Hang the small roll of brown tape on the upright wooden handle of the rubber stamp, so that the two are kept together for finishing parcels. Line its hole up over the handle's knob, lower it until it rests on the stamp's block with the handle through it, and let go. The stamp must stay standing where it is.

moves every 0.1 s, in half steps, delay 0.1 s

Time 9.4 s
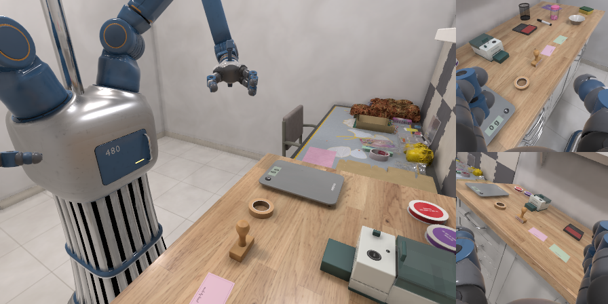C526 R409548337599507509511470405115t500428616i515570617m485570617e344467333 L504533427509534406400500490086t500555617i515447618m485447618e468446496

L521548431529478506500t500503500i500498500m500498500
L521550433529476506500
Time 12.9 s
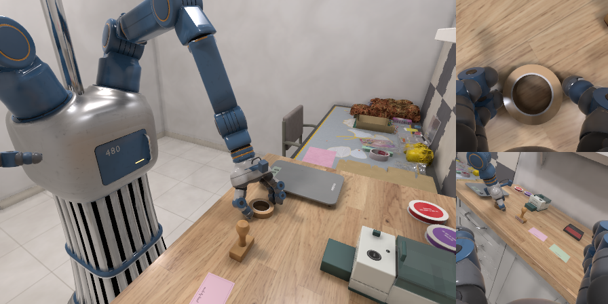C526 R409548337599507509511470405115t500428616i515570617m485570617e344467333 L522596376536583457416509447060t500541616i515459617m485458617e470484423

Lt500491498i500508499m500510499
Li500506499m500511498
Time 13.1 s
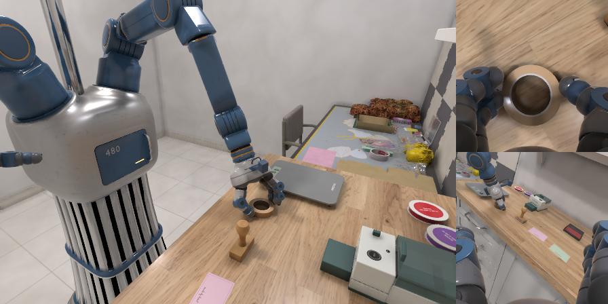C526 R409548337599507509511470405115t500428616i515570617m485570617e344467333 L522596376536583457416509447055t500539615i515464617m485459617e470484422

Lt500492498
Lt500492499i500503500m500512498
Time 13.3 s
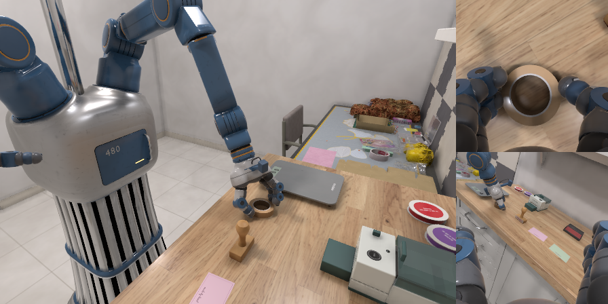C526 R409548337599507509511470405115t500428616i515570617m485570617e344467333 L522596376536583457416509447053t500538615i515467616m485458617e470484422

hold
L500490500
L498474499t500493499m501511499
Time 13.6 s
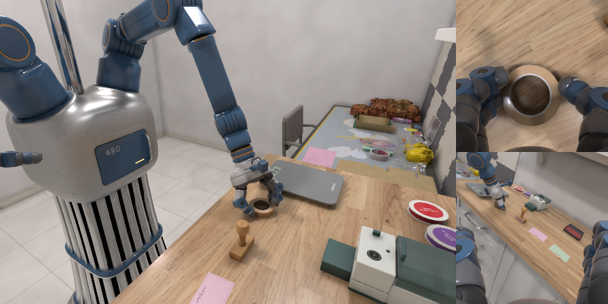C526 R409548337599507509511470405115t500428616i515570617m485570617e344467333 L522596376536583457416509447052t500538615i515469616m485458617e470484422

L496452493500502500500t500494499i500499500m502510499
L492436483500504500500t500495499i500498500m502509499
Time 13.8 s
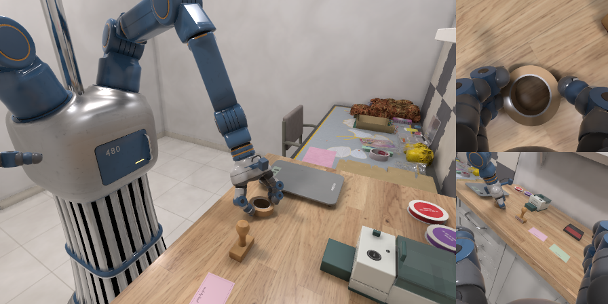C526 R409548337599507509511470405115t500428616i515570617m485570617e344467333 L522593376536583457416509447052t500538615i515469616m483458617e470482423

L484428467500506500500t500497500i500497501m502508499
L479428449500510500500
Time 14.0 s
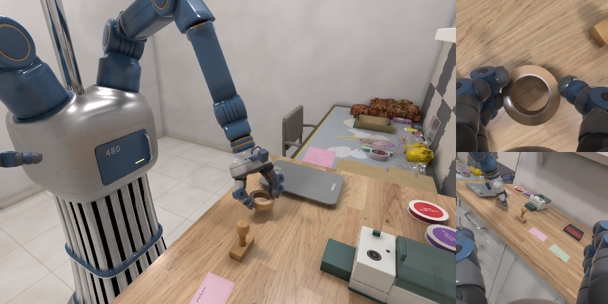C526 R409548337599507509511470405115t500428616i515570617m485570617e344467333 L521587375535583457415509448052t500538616i515469616m484458618e469477425

L471440432500514500500
L467456423500514500500t500496499m502509499
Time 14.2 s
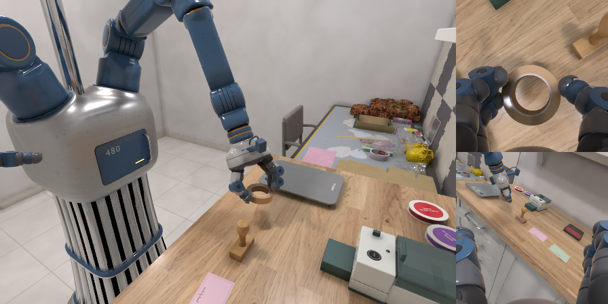C526 R409548337599507509511470405115t500428616i515570617m485570617e344467333 L519579369534583455413509451054t500538616i515467617m484458618e469472427

L466476420500512500500
L467490424500510500500e493522479
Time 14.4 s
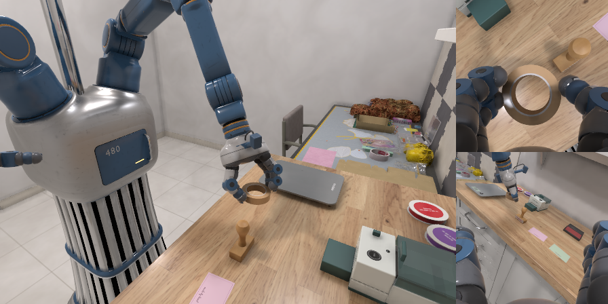C526 R409548337599507509511470405115t500428616i515570617m485570617e344467333 L515574361531583454411509456054t500539616i515467617m484458618e469471428

L472500436500508500500e490524475
L476504450500506500500
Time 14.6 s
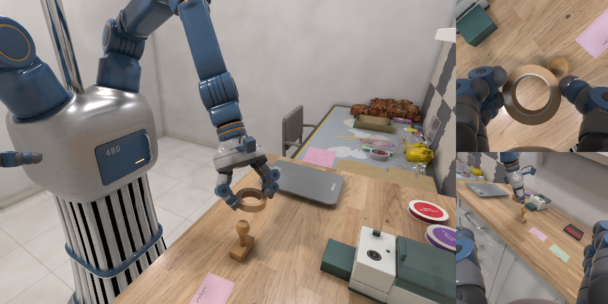C526 R409548337599507509511470405115t500428616i515570617m485570617e344467333 L513573354530583453410509458054t500539616i515467617m484459618e468474426

L484504467
L489502478
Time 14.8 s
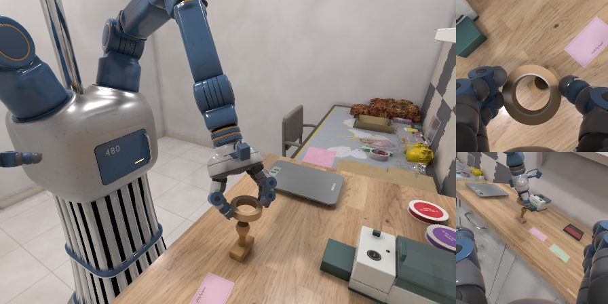C526 R409548337599507509511470405115t500428616i515570617m485570617e344467333 L509573346528583452408509461054t500539616i515467617m484459618e468476424

L494500490
L497500497
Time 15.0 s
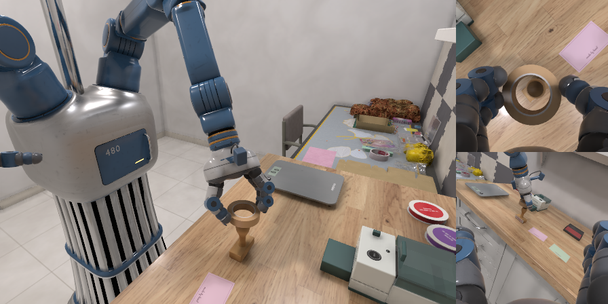C526 R409548337599507509511470405115t500428616i515570617m485570617e344467333 L508574344528583452408509462054t500539616i515467617m484459618e467478422

hold
hold
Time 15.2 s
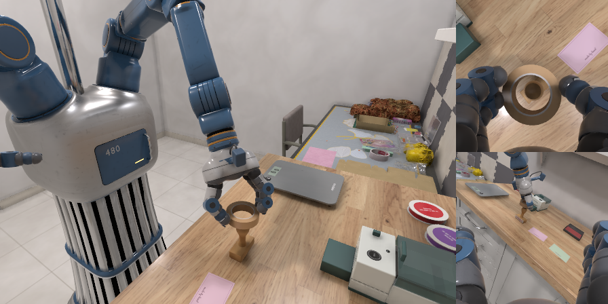C526 R409548337599507509511470405115t500428616i515570617m485570617e344467333 L508574343528583452408509462054t500539616i515467617m484459618e467478422

L502508501
L504520501
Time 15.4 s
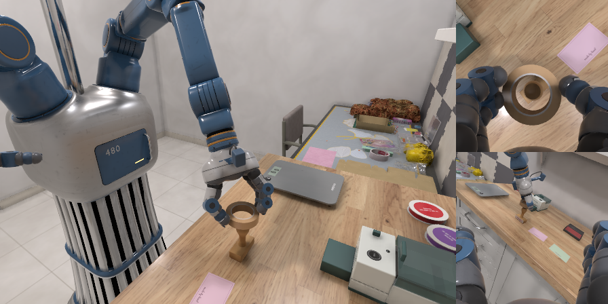C526 R409548337599507509511470405115t500428616i515570617m485570617e344467333 L508574343528583452408509462054t500539616i515467617m484459618e467478422

L502534501
L499542502
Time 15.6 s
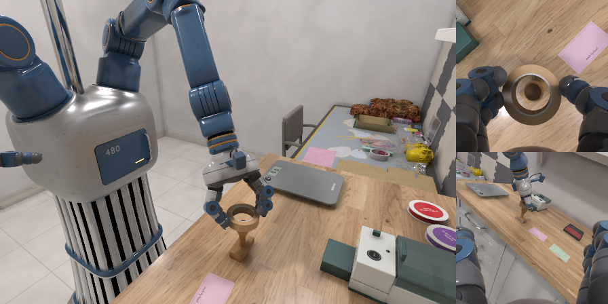C526 R409548337599507509511470405115t500428616i515570617m485570617e344467333 L508576343528583452408509462054t500539616i515467617m484459618e467479421

L499544502
L500542500
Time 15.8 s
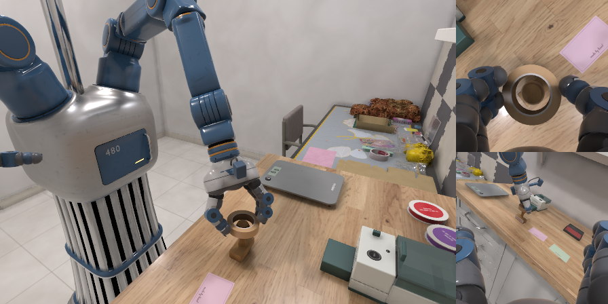C526 R409548337599507509511470405115t500428616i515570617m485570617e344467333 L508581344528583452408509462054t500539616i515467617m484459618e467483420

L500538500
L500532500
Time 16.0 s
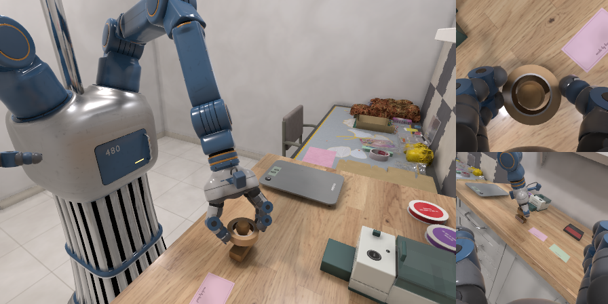C526 R409548337599507509511470405115t500428616i515570617m485570617e344467333 L508585343528583452408509462054t500539616i515467617m484459618e467486419

L499522502
L498514501
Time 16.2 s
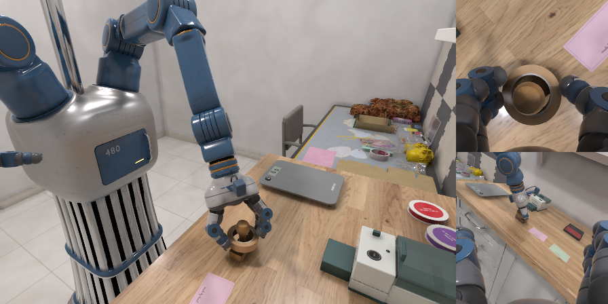C526 R409548337599507509511470405115t500428616i515570617m485570617e344467333 L509589343528583452408509462054t500539616i515467617m484459618e467489418

hold
hold
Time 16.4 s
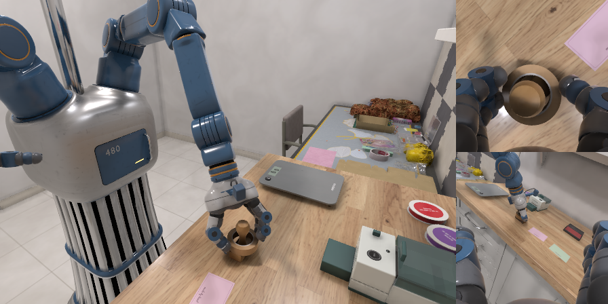C526 R409548337599507509511470405115t500428616i515570617m485570617e344467333 L508591344528583452408509462054t500539616i515467617m485459618e467491417

L500502500
Lt500495499m502509498
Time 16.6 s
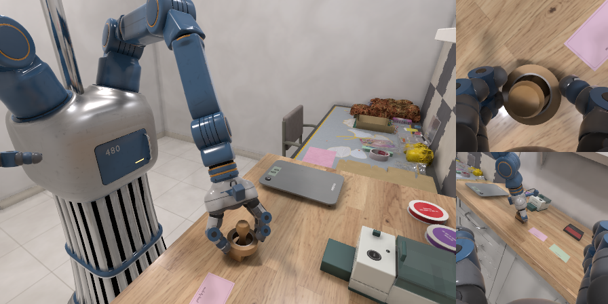C526 R409548337599507509511470405115t500428616i515570617m485570617e344467333 L508591344528583452408509462054t500539616i515467617m485459618e467491417

hold
hold
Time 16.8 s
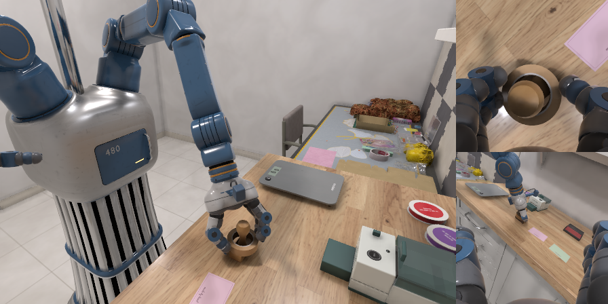C526 R409548337599507509511470405115t500428616i515570617m485570617e344467333 L508591343528583452408509462054t500539616i515467617m485459618e467491417

Lt500496499m501507499
Lt500498500m500503500
Lt500501500m499500500
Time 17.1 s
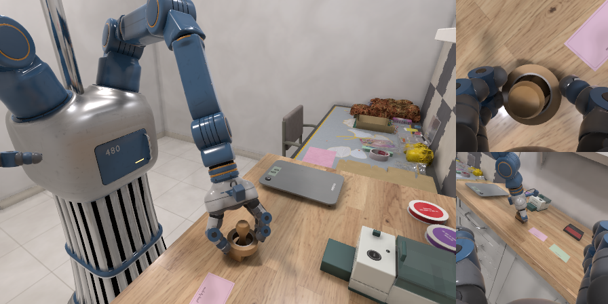C526 R409548337599507509511470405115t500428616i515570617m485570617e344467333 L508591343528583452408509462055t500540616i515467617m486458617e467491417

Lt500501500i500498500m500499500
Lt500502500i500497500m500498500
Lt500503500i500497500m500498500
Lt500505500i500493500m500495500
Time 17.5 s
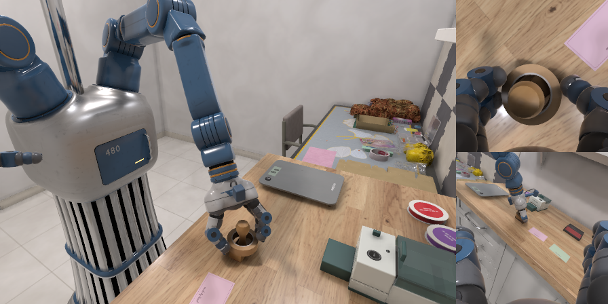C526 R409548337599507509511470405115t500428616i515570617m485570617e344467333 L508591343528583452408509462057t500541616i515465617m485457617e467491417

Lt500506500i500490500m500495500
Lm499497500
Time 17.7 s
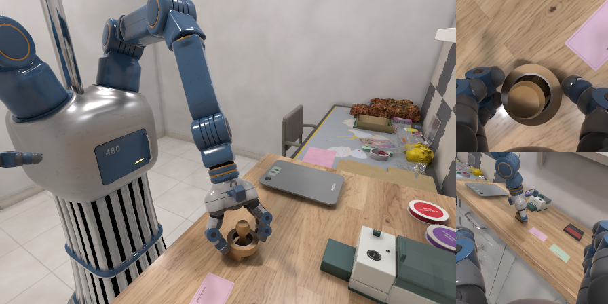C526 R409548337599507509511470405115t500428616i515570617m485570617e344467333 L508591343528583452408509462061t500543616i515463617m485456617e467491417

Lm499500500
L500496500t500502500i500496500
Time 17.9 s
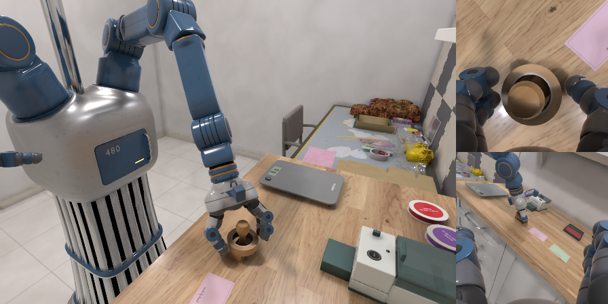C526 R409548337599507509511470405115t500428616i515570617m485570617e344467333 L508591343528583452408509462069t500546616i515457617m485453618e467491417

L497486503t500507500i500492500m500495500
L496474507t500509500i500490500m500492500
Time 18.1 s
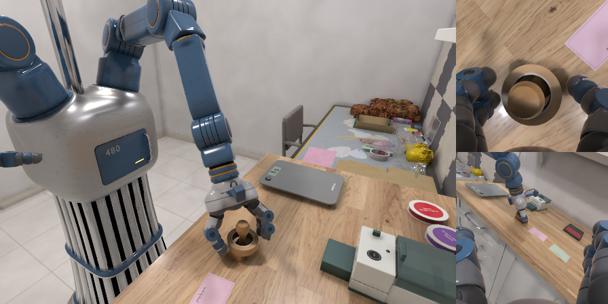C526 R409548337599507509511470405115t500428616i515570617m485570617e344467333 L508591343528583452408509462071t500547616i515455617m485453618e467491417

L491454516i500492500
L484440527
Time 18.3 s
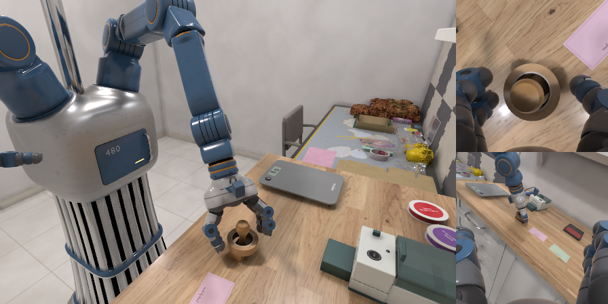C526 R409548337599507509511470405115t500428616i515570617m485570617e344467333 L508589344528583452408509462076t500550616i515452617m485451618e466488418

L477430539
L470426550
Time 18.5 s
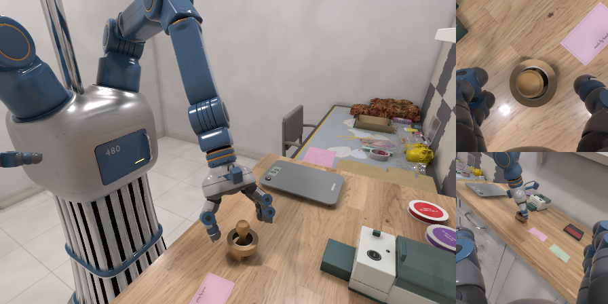C526 R409548337599507509511470405115t500428616i515570617m485570617e344467333 L507582347528583452408509462086t500555616i515446617m485446618e465480419

L466430557
L462436562
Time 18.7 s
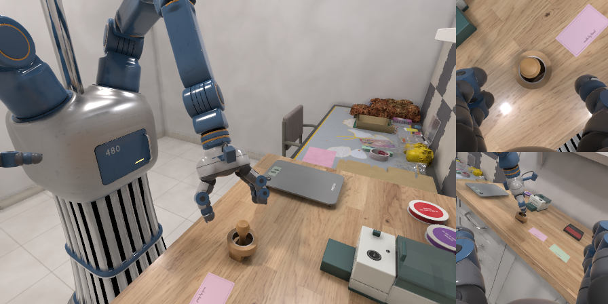C526 R409548337599507509511470405115t500428616i515570617m485570617e344467333 L504576351528583452408509462087t500556616i515446617m485446618e461470421

L466446557e468430533
L470458548e477446531
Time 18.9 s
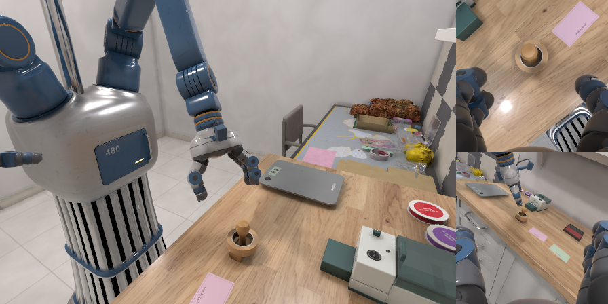C526 R409548337599507509511470405115t500428616i515570617m485570617e344467333 L499567359529583452408509461088t500556616i515446617m485446618e456461424

L480474536e482464522
L488484522e488478513
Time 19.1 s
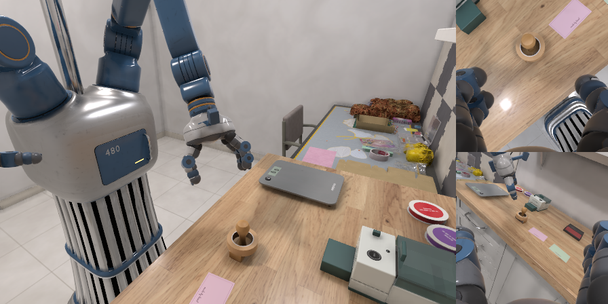C526 R409548337599507509511470405115t500428616i515570617m485570617e344467333 L496562364529583452408509461088t500556616i515446617m485446618e453454427

L493492511e496490507
Le499496504
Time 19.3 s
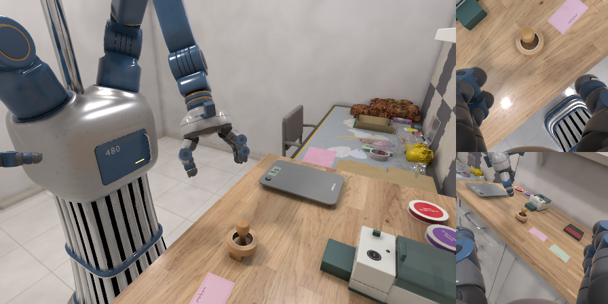C526 R409548337599507509511470405115t500428616i515570617m485570617e344467333 L495560367528583452408509462088t500556616i515446617m485446618e452452428

hold
hold
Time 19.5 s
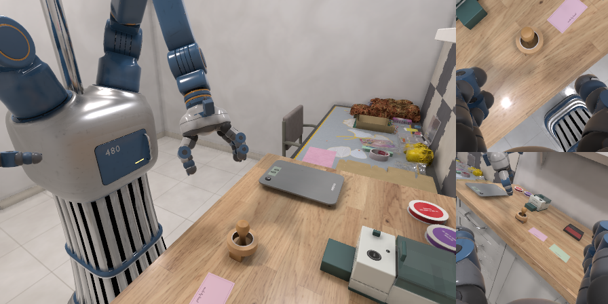C526 R409548337599507509511470405115t500428616i515570617m485570617e344467333 L494560367528583452408509462088t500556616i515446617m485446618e451451429

hold
hold
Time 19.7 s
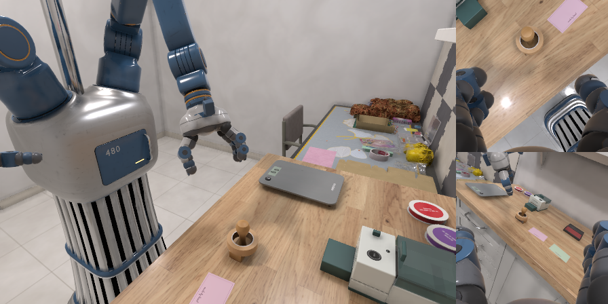C526 R409548337599507509511470405115t500428616i515570617m485570617e344467333 L494560367528583452408509461088t500556616i515446617m485446618e451452429

hold
hold
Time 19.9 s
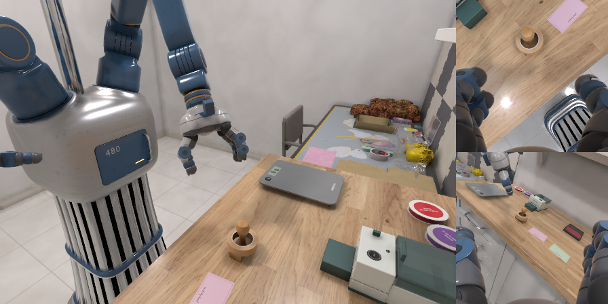C526 R409548337599507509511470405115t500428616i515570617m485570617e344467333 L494560367528583452408509461088t500556616i515446617m485446618e451452429

hold
hold
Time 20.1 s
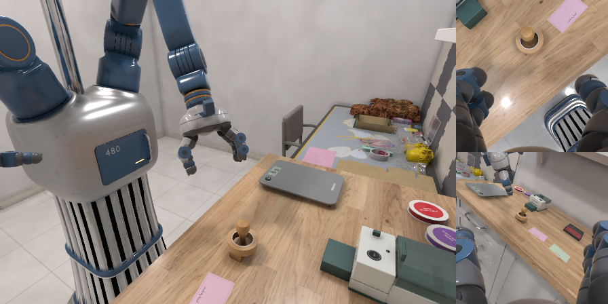C526 R409548337599507509511470405115t500428616i515570617m485570617e344467333 L494560367528583452408509462088t500556616i515446617m485446618e451452429

hold
hold
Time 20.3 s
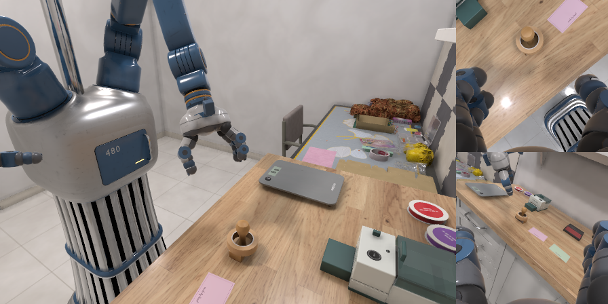C526 R409548337599507509511470405115t500428616i515570617m485570617e344467333 L494560367528583452408509462088t500556616i515446617m485446618e451452429

done
